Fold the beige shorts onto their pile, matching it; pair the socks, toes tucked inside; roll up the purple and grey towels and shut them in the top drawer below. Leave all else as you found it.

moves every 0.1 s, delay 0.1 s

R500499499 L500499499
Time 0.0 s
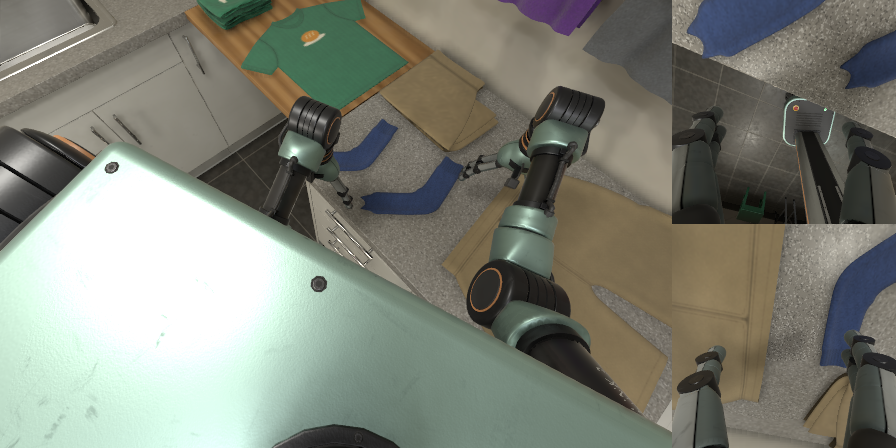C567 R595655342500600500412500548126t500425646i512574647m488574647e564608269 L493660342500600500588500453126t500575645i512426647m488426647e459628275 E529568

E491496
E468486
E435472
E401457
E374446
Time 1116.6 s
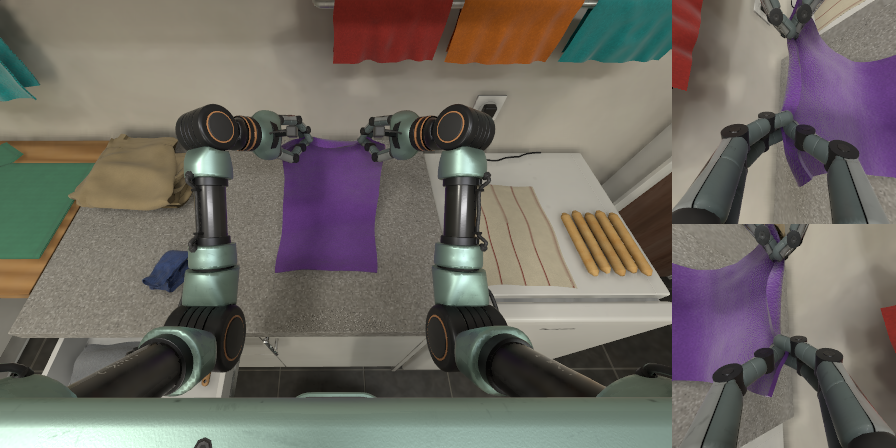C555 R519611387443557559499428569000t500492646i512497645m488504647e552618285 L484611387555557560501572431000t500508644i512501644m488494646e453618284 E500556

hold
hold
hold
hold
hold
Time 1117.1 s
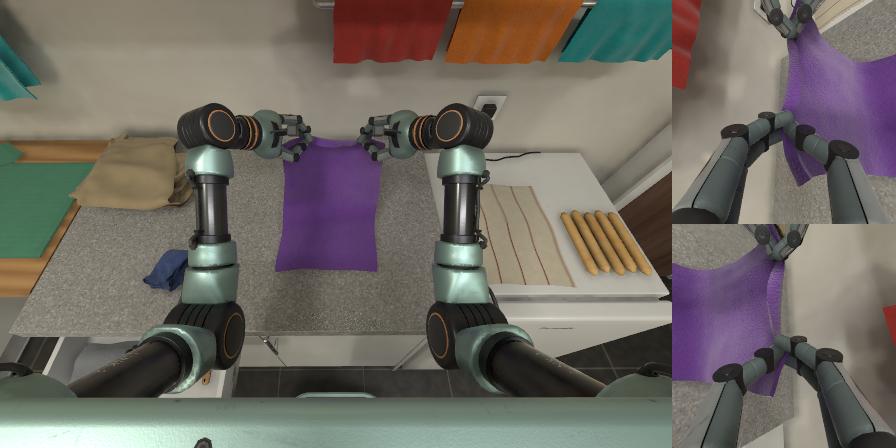C555 R519612387443558559499428570000t500492646i512497645m488504647e552618283 L484612387555558560501572430000t500508644i512501644m488494646e453618282 E500556

hold
hold
hold
hold
hold
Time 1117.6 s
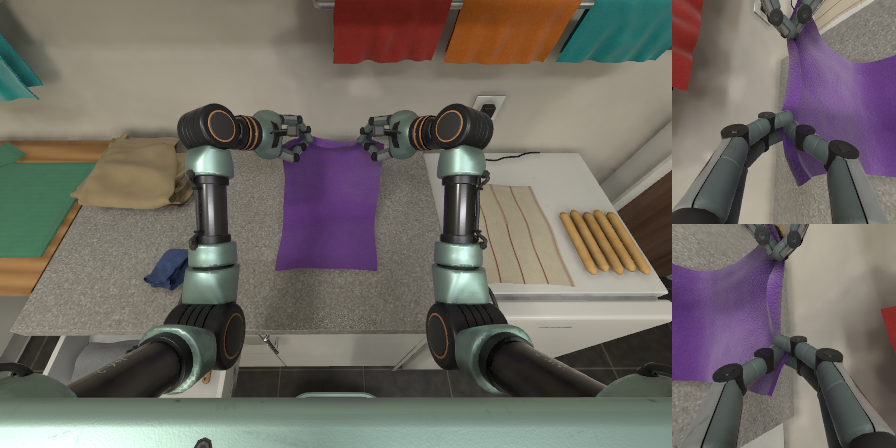C555 R519612388443557559499428570000t500492646i512497645m488504647e552618284 L484612387555558560501572430000t500508644i512501644m488494646e453618283 E500556

hold
hold
hold
hold
R500503501 L500503501
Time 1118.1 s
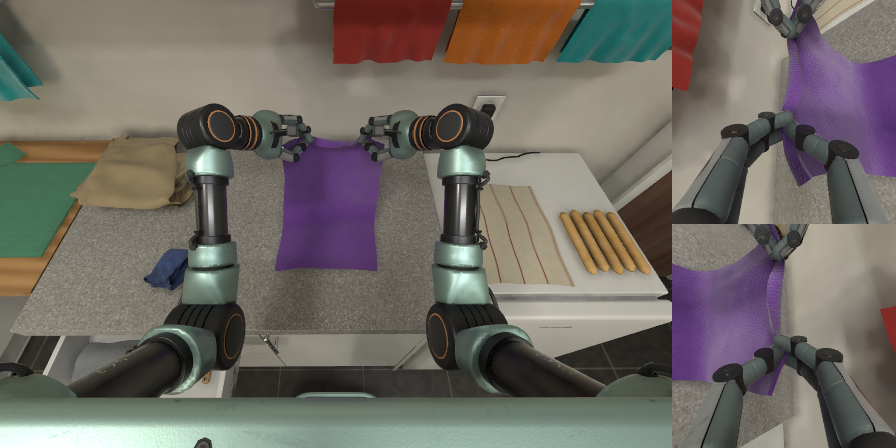C555 R519612388443557559499428570000t500492646i512497645m488504647e552618284 L484612387555558560501572430000t500508644i512501644m488494646e453618283 E500556

R500508503 L500508503
R501513506501501499500 L501513506501499501500
R501515508501502498500 L501515508
R501517509 L501517509501499501500
R500518509501501499500 L501518510501498501500
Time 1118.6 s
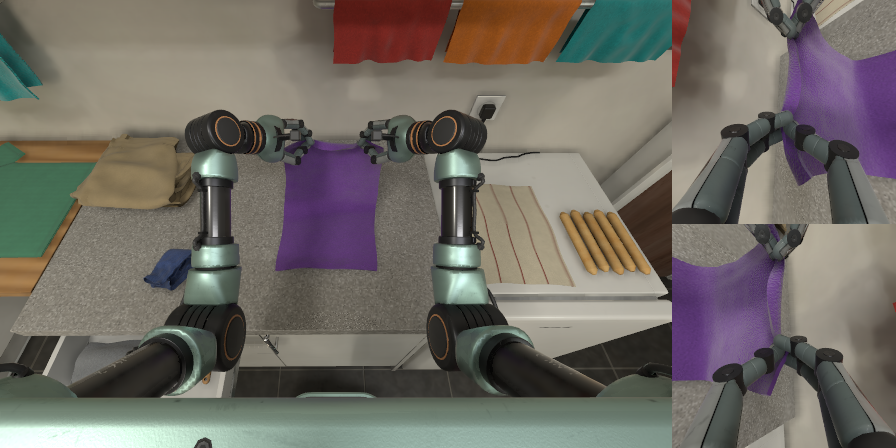C555 R519618391445558560499428569000t500492646i512497645m488504647e552618284 L484618391554558561500572431000t500508644i512501644m488494646e453618283 E500556

R500517509501502499500 L501517510
R500517510501502499500 L501517510501499501500
R500515510501501499500 L500515510501499502500
R500516511501501498500 L500516511501498502500
R500515511 L500515512
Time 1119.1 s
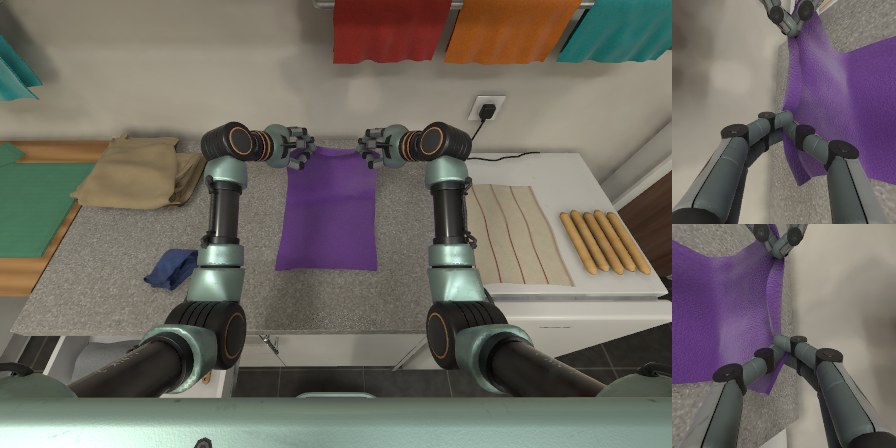C555 R519627397447558562499427568000t500492646i512497645m488504647e552617285 L485627397552558563500573432000t500508644i512501644m488494646e454617284 E500556

R500515512501501499500 L500515512
R501515512501502499500 L500514512501499501500
R500515512 L500515512
R500514513502501500500 L500514513502499501500
R500513513502501499500 L500514513
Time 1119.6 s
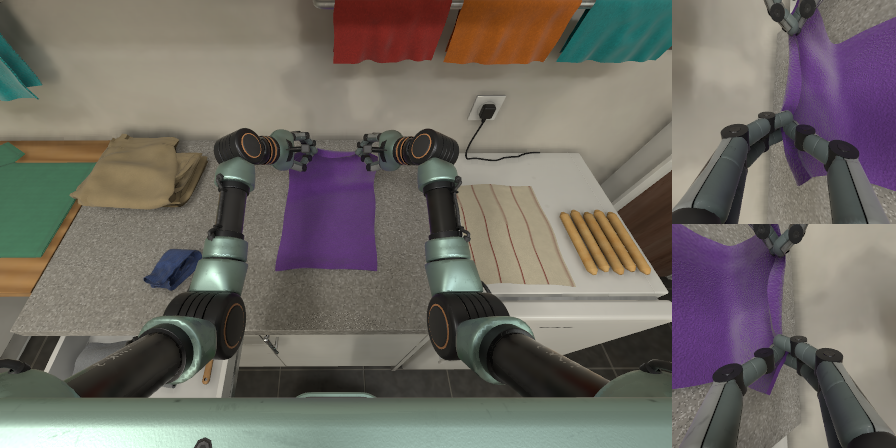C555 R519636404449558564499426567000t500492646i512497645m488504647e553615288 L485636404550558564500574433000t500508644i512501644m488494646e453615288 E500556

R500514513 L500514513501499500500
R500513514501501499500 L500512513501499501500
R501510511 L500510510501499501500
R501506507 L500506507
R500502502501500500500 L500502503
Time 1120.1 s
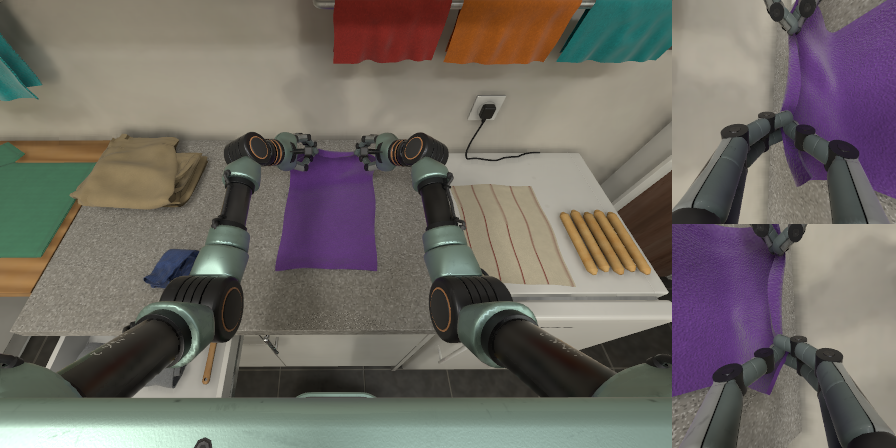C555 R519643411451558565499425566000t500492646i512497645m488504647e553611293 L485643410548558566501575434000t500508644i512501644m488494646e453611292 E500556

hold
hold
hold
hold
hold
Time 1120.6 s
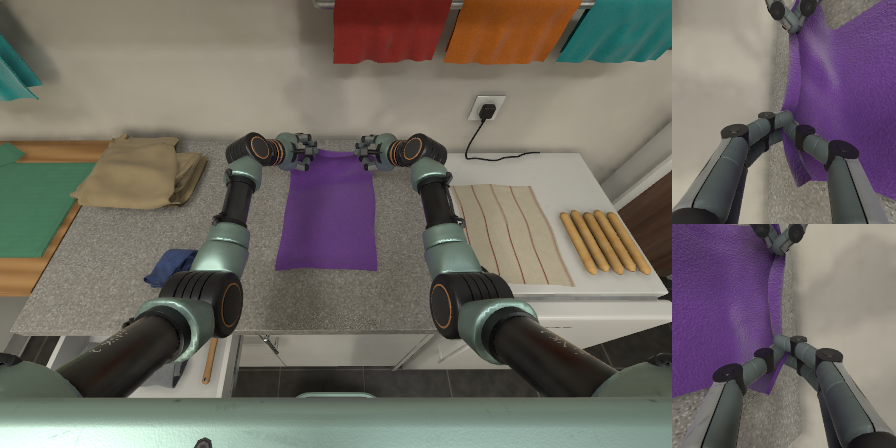C555 R519643412451557566499424565000t500492646i512497645m488504647e553611293 L485643411548557566501575434000t500508644i512501644m488494646e452611293 E500556

L500499499
R500499500 L500499500
hold
hold
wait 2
R500500500 L500500500
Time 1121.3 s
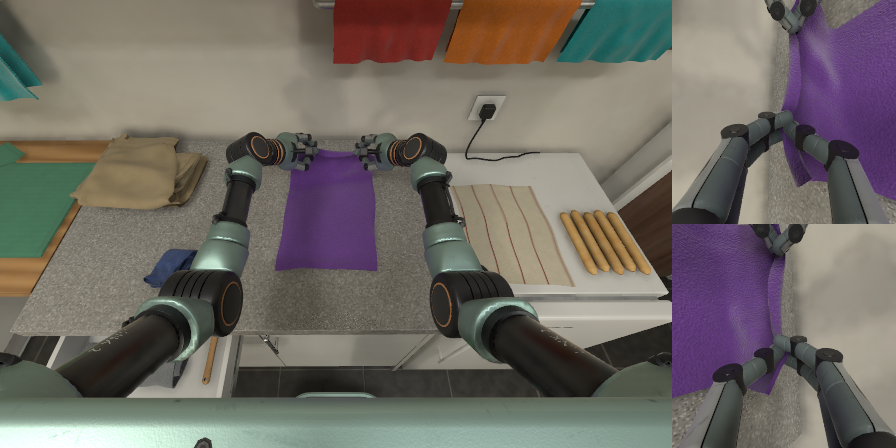C555 R519643412451557566499424565000t500492646i512497645m488504647e553611293 L485643412548557566501575434000t500508644i512501644m488494646e452610293 E500556

R500502502 L500502502501500500500
R500504504 L500504504
R501506506 L500506506
R501506506501500500500 L500506507
R500506506 L499507506
